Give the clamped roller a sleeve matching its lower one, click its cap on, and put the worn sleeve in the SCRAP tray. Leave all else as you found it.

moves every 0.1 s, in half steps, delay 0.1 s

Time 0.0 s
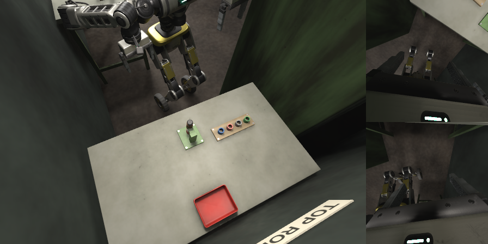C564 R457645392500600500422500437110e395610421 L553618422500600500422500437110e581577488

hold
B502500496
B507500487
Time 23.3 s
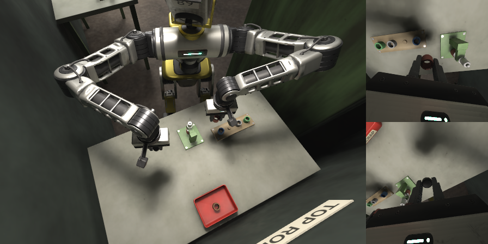C564 R479655299500600499400500493024e419607340 L537664334500600500400500493028e607594353

L405474488
L408490489e412490471
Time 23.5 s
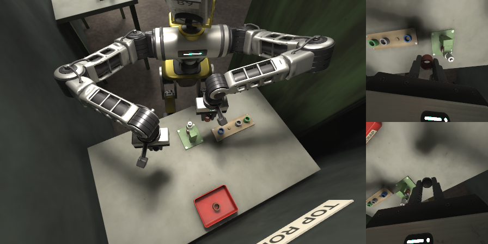C564 R479655299500600500400500493024e419607340 L527660332500600500400500493028e598592350

L416504491e420496477
L447518493
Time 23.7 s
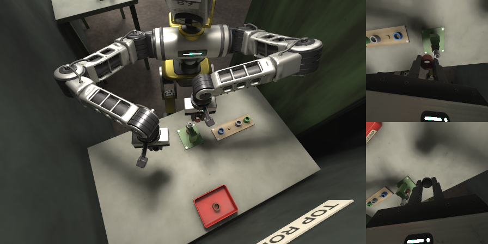C564 R479655299500600500400500493024e419607340 L517660331500600500400500493028e588591346

L475526496
L493518498
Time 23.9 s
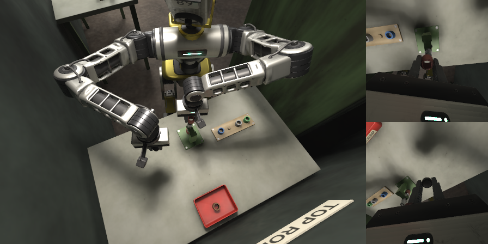C564 R479655299500600499400500493024e419607340 L512662331500600500400500493028e582591344

hold
hold
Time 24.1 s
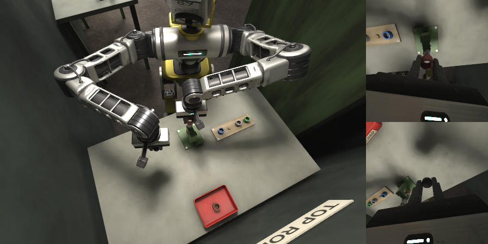C564 R479655299500600499400500493024e419607340 L511664331500600500400500493028e581592343

L502500499
L502502499
L502510499
L500516500
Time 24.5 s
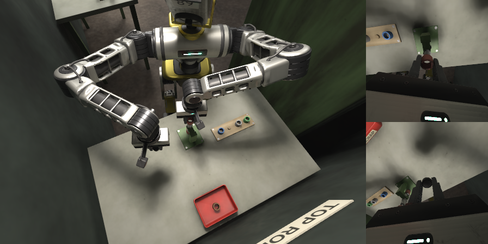C564 R479655299500600500400500493024e419607340 L512664331500600500400500493028e581592343

L499516498
L500514500
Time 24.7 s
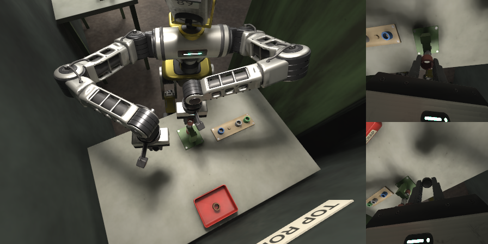C564 R479655299500600500400500493024e419607340 L512666331500600500400500493028e581593343

L500514500
L500514500
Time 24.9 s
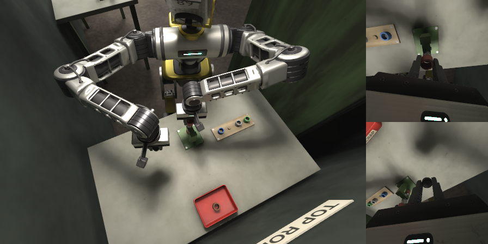C564 R479655299500600500400500493024e419607340 L512667330500600500400500493028e581594343

L500520500499500498509
L500526500
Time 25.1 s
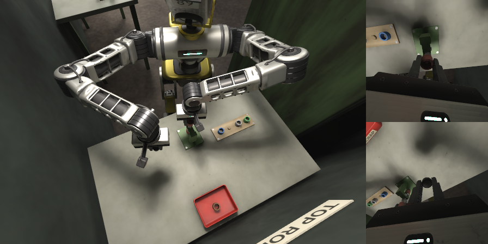C564 R479654299500600499400500493024e419607340 L512669330500600500400500493029e580595342

L500530500
L500526500
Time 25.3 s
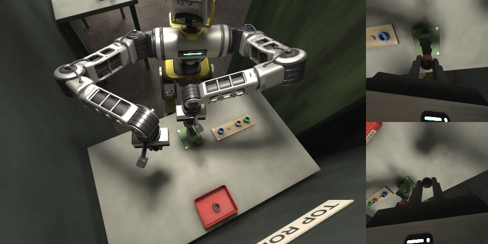C564 R479655299500600499400500493024e419607340 L512671330501600500400501493029e579596342

L500516500
hold
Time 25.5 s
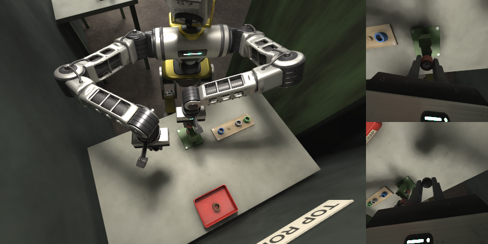C564 R479654299500600499400500493024e419607340 L512674330500600500400500493029e579597341

hold
hold
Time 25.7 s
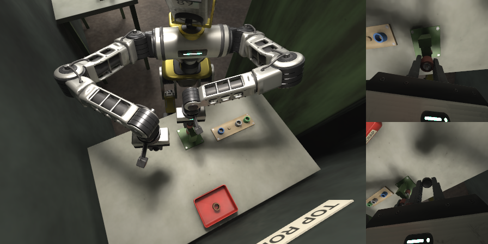C564 R479655299500600499400500493024e419607340 L512675330500600500400500493029e579597341

L500500500
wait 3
L500500500500500500522
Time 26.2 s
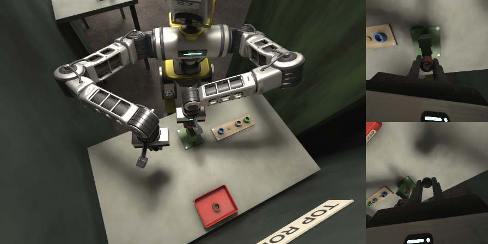C564 R479655299500600500400500493024e419607340 L512675331501600500400501493029e579597341

hold
hold
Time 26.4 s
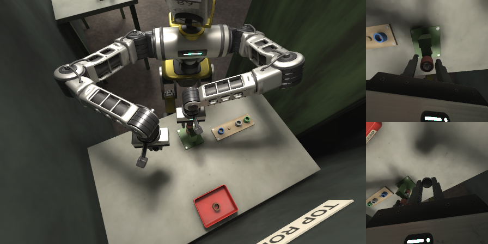C564 R479655299500600500400500493024e419607340 L512675331501600500400501493050e579597341

hold
L500492500
L500474500
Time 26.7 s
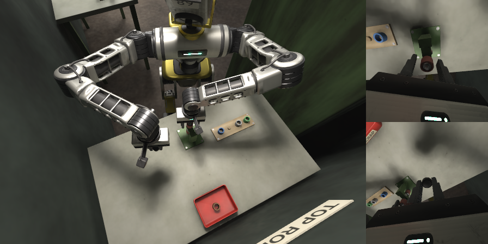C564 R479655299500600499400500493024e419607340 L512675331501600500400501493051e579597341

L504452499501500502540
L514428497500500500540
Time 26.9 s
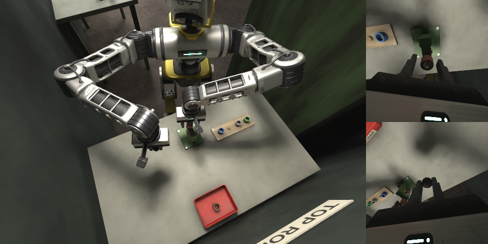C564 R479655299500600500400500493024e419607340 L512672331500600500400500493051e580596341

R506500504 L536422494500500500540
R517500518 L568442487500500500529
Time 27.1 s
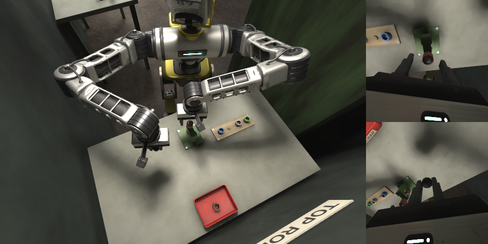C564 R479655299500600500400500493024e419607340 L513665330500600500400500493081e582594343

R534502533 L593464483e583492533
R550504548 L603474480e585498539
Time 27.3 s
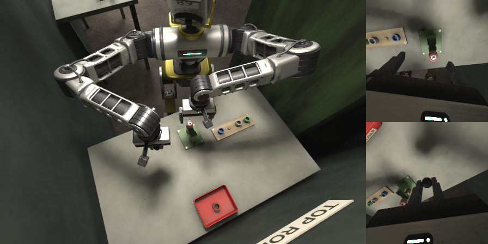C564 R480655301500600500400500493024e420607339 L520658329500600500400500493110e589592346

R562504559 L603476480e582504542
R569504565 L603476480e578510543
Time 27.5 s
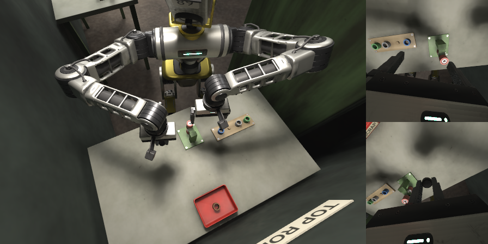C564 R486655306500600499400500493024e422606339 L531655327500600500400500493110e599591350

R571504566 L601476480e570512544
R571504566 L595478482e562514544
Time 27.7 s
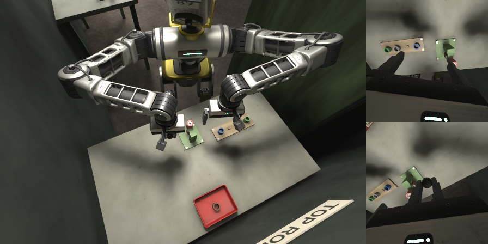C564 R493655313500600499400500493024e425605337 L543652324500600500400500493110e608592355

R567508566 L583480484e549514538
R561518560 L561484487e532510527
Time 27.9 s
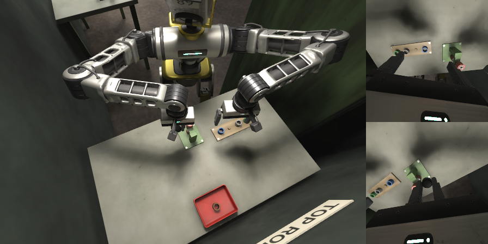C564 R501656321500600499400500493024e431603335 L553650323500600500400500493110e615594360

R547526545 L537492491e518506517
R525532523 L518498496
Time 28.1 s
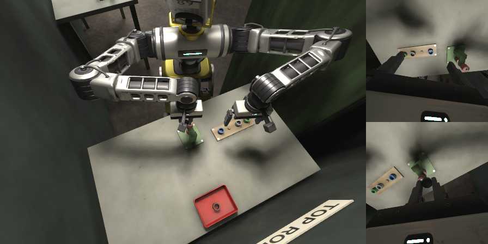C564 R508658327500600499400500493024e436603333 L561648321500600500400500493110e619595364

R507528508
R501514502
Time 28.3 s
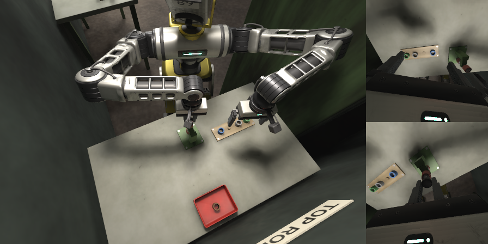C564 R511661330500600499400500493024e439604332 L563647321500600500400500493110e620596365

hold
R500500500
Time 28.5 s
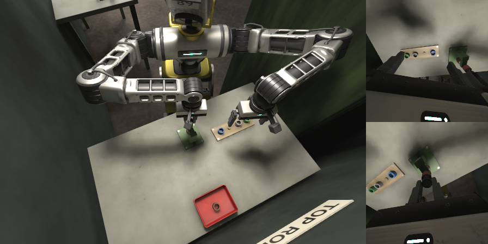C564 R511663331500600500400500493024e439604332 L563647321500600500400500493110e620596365

hold
R500504500
R499510498
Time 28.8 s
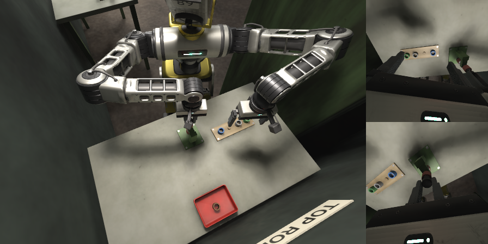C564 R511663331500600499400500493024e439605332 L563647321500600500400500493110e620596365

R501516497
R502516499
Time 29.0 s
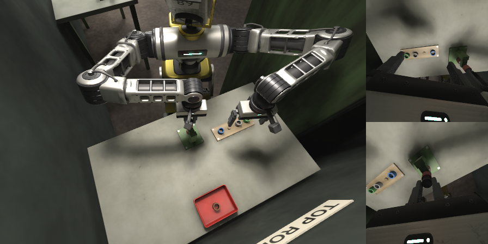C564 R511664330500600499400500493024e439605332 L563647321500600500400500493110e620596365

R500514500
R500514500
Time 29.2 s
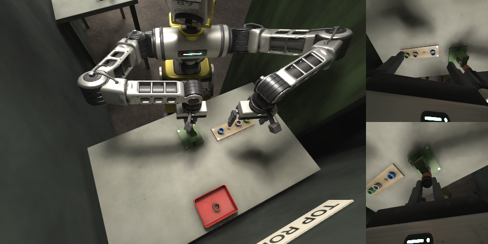C564 R512666330500600500400500493024e440606331 L563647321500600500400500493110e620596365

R500514500
R500522500
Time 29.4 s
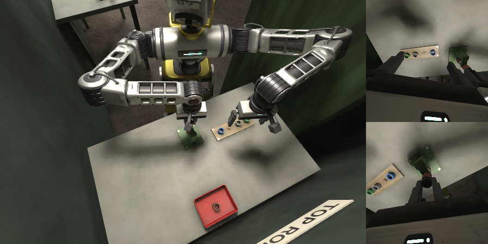C564 R512667330500600499400500493024e440606331 L563647321500600500400500493110e620596365

R500526500
hold
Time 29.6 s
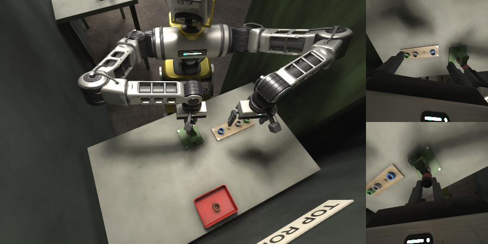C564 R512667330500600499400500493024e440607331 L563647321500600500400500493110e620596365

hold
R500516500
R500508500
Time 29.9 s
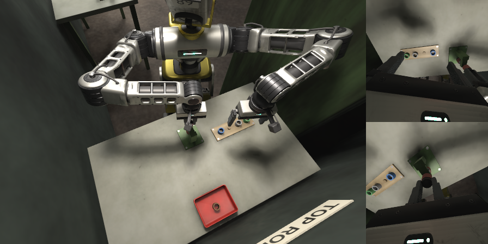C564 R512667330500600499400500493024e440607331 L563647321500600500400500493110e620596365

R500502500
R500498500 L499498498
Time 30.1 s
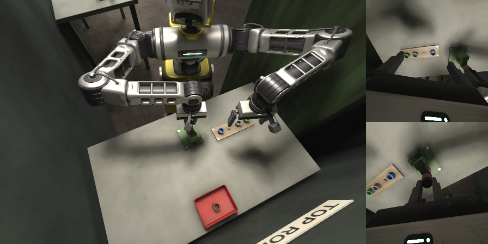C564 R512667330500600499400500493024e440607331 L563648321500600500400500493110e620596365

hold
hold
